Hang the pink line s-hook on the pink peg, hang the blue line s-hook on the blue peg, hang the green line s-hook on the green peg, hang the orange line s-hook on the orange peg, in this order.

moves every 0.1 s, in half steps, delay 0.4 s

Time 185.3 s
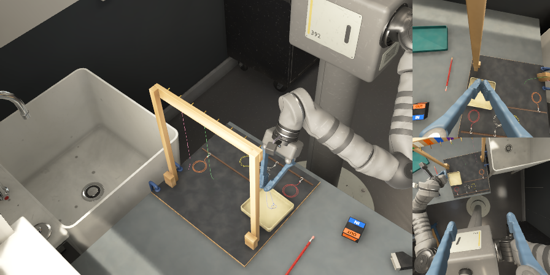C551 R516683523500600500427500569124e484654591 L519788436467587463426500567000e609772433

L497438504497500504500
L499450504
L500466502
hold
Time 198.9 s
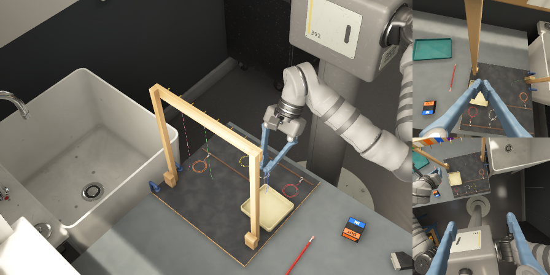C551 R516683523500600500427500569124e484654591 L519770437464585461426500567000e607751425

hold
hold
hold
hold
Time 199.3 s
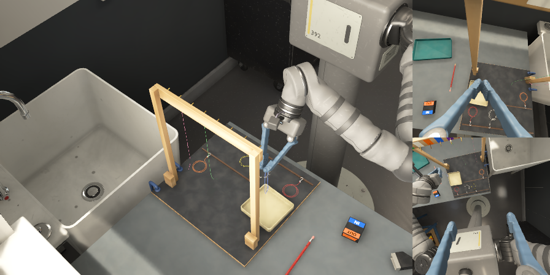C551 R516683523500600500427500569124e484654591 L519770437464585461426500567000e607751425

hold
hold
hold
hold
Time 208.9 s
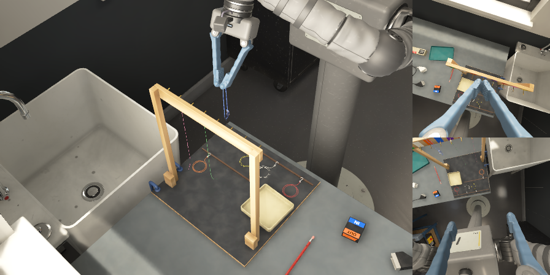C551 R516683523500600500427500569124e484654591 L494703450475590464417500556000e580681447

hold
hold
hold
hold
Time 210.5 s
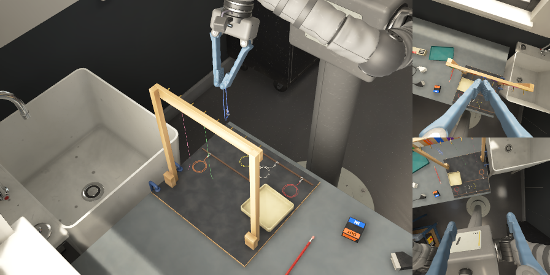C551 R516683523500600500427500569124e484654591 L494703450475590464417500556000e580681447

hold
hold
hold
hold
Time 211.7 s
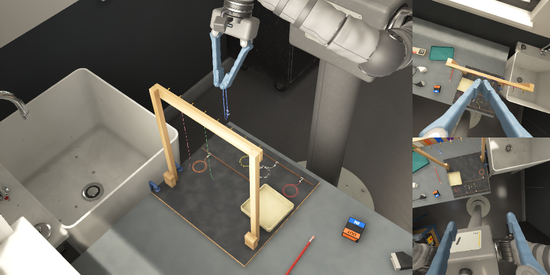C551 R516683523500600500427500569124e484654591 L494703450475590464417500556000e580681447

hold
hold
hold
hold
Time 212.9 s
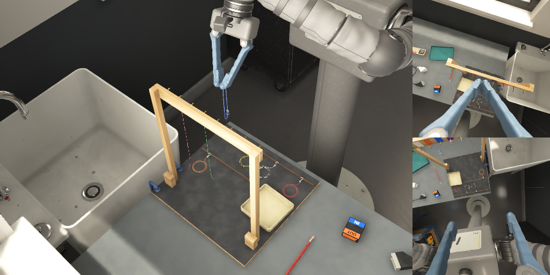C551 R516683523500600500427500569124e484654591 L494703450475590464417500556000e580681447

L485504493e483514503
L485504493
L485502493
L487504496
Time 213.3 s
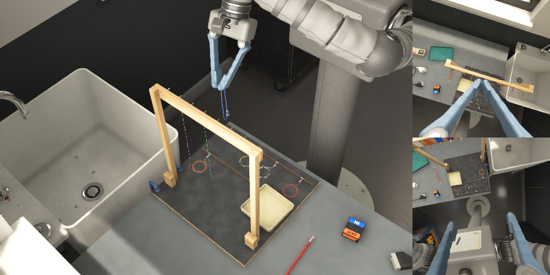C551 R516683523500600500427500569124e484654591 L492704450476590464417500556000e578682447

L489502496
hold
hold
L498500500
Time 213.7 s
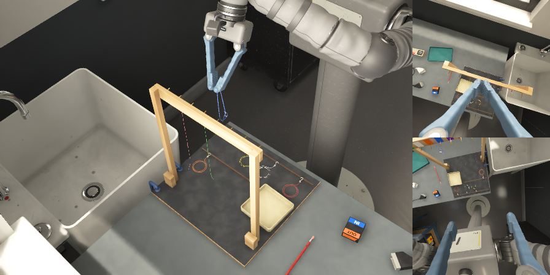C551 R516683523500600500427500569124e484654591 L490704449476590464417500556000e576684448

hold
hold
hold
hold
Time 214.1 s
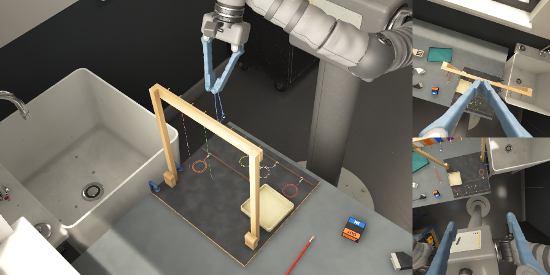C551 R516683523500600500427500569124e484654591 L489704448476590464417500556000e575684449

hold
hold
hold
hold
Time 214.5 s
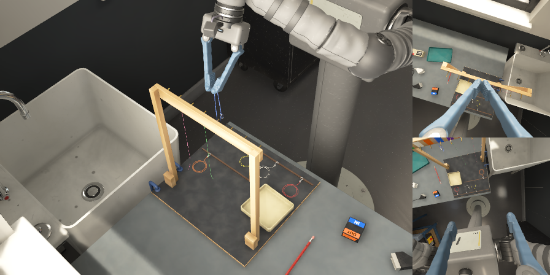C551 R516683523500600500427500569124e484654591 L489704448475590464417500556000e575684449

hold
hold
hold
hold
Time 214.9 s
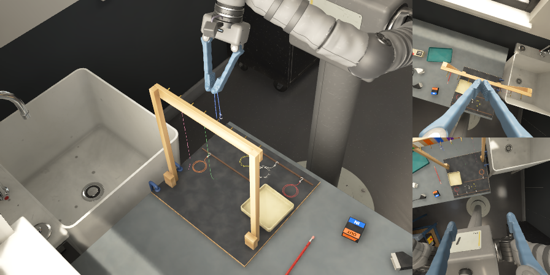C551 R516683523500600500427500569124e484654591 L489704448475590464417500556000e575684449

hold
hold
hold
hold
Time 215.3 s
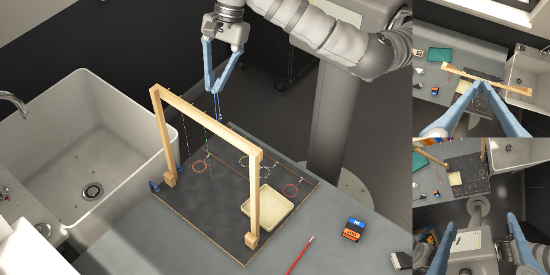C551 R516683523500600500427500569124e484654591 L489704448475590464417500556000e575684449

hold
hold
hold
hold
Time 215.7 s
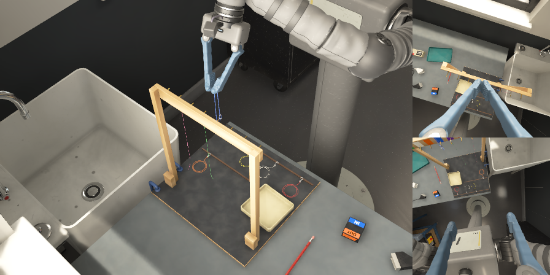C551 R516683523500600500427500569124e484654591 L489704448475590464417500556000e575684449

hold
hold
hold
hold
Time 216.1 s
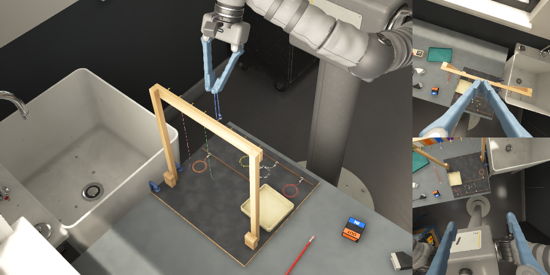C551 R516683523500600500427500569124e484654591 L489704448475590464417500556000e575684449

hold
hold
hold
hold
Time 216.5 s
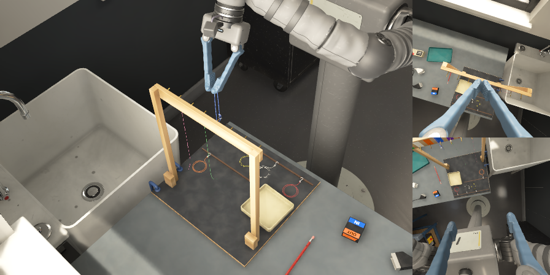C551 R516683523500600500427500569124e484654591 L489704448475590464417500556000e575684449

hold
hold
hold
hold
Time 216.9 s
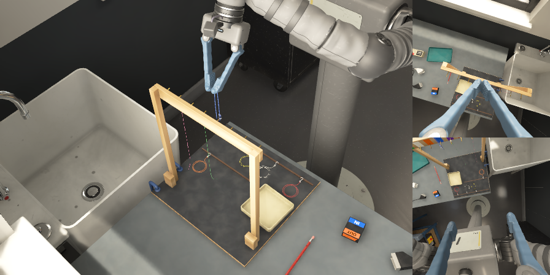C551 R516683523500600500427500569124e484654591 L489704448475590464417500556000e575684449

hold
hold
hold
hold
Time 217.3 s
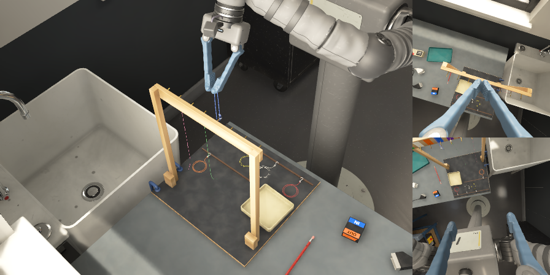C551 R516683523500600500427500569124e484654591 L489704448475590464417500556000e575684449

hold
hold
hold
hold
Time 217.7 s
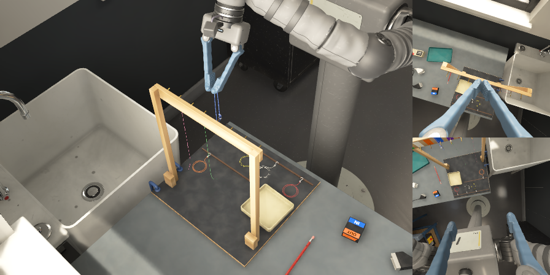C551 R516683523500600500427500569124e484654591 L489704448475590464417500556000e575684449

hold
hold
hold
hold
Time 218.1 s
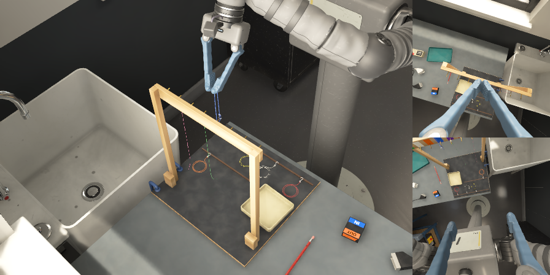C551 R516683523500600500427500569124e484654591 L489704448475590464417500556000e575684449

hold
hold
hold
hold
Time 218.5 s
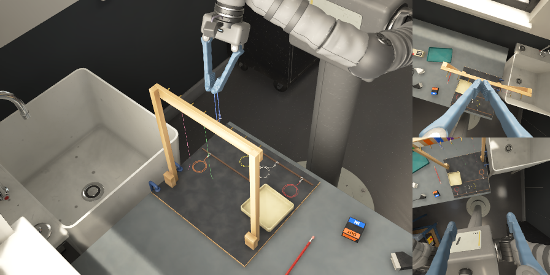C551 R516683523500600500427500569124e484654591 L489704448475590464417500556000e575684449

hold
hold
hold
hold
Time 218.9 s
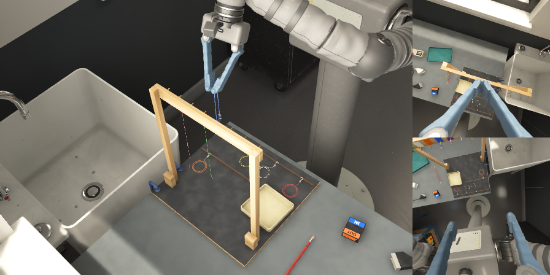C551 R516683523500600500427500569124e484654591 L489704448475590464417500556000e575684449

hold
hold
hold
hold
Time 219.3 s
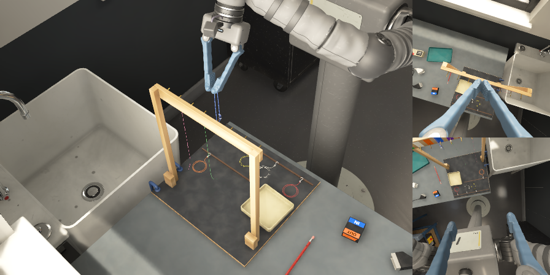C551 R516683523500600500427500569124e484654591 L489704448475590464417500556000e575684449

hold
hold
hold
hold
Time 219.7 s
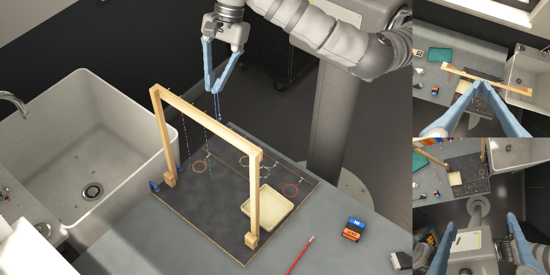C551 R516683523500600500427500569124e484654591 L489704448475590464417500556000e575684449

hold
hold
hold
hold
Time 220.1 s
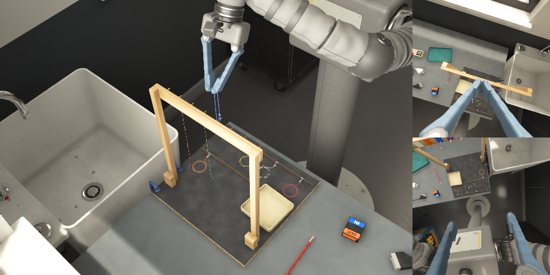C551 R516683523500600500427500569124e484654591 L489704448475590464417500556000e575684449

hold
hold
hold
hold
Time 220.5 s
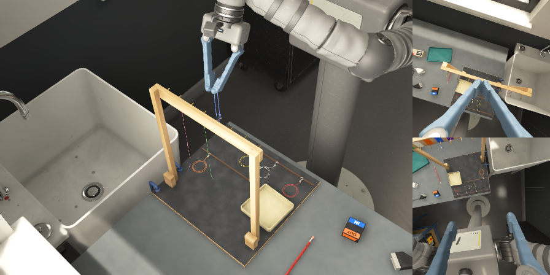C551 R516683523500600500427500569124e484654591 L489704448475590464417500556000e575684449

hold
hold
hold
hold
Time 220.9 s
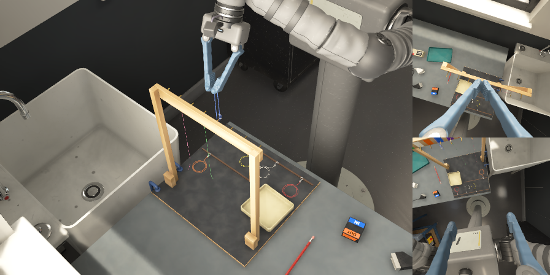C551 R516683523500600500427500569124e484654591 L489704448475590464417500556000e575684449

hold
hold
L500500498
hold
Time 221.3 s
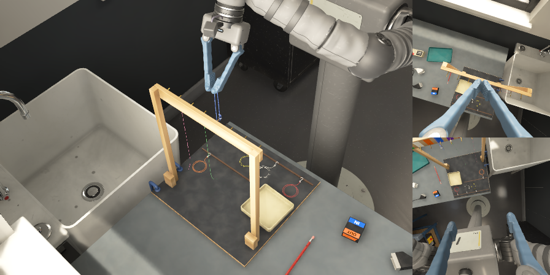C551 R516683523500600500427500569124e484654591 L489704448475590464417500556000e575684449

L499502496
hold
L497502495
L497500495
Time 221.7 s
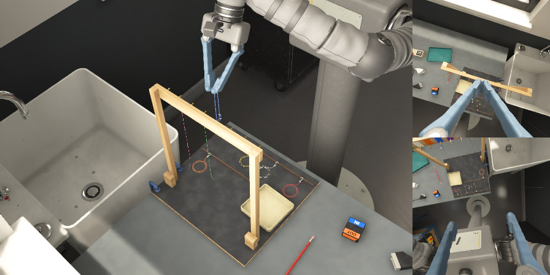C551 R516683523500600500427500569124e484654591 L489704448475590464417500556000e575684449

L495500495
L495500495
L495500495
L495500495
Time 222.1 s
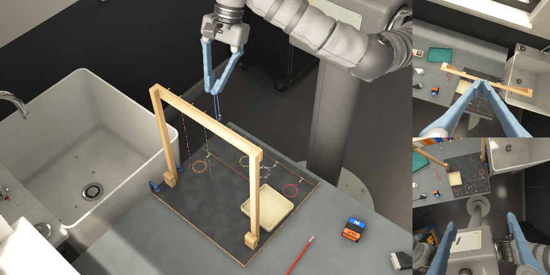C551 R516683523500600500427500569124e484654591 L489704447475590464417500556000e575685449

L495500495
L495500495
L497502495
L497500495
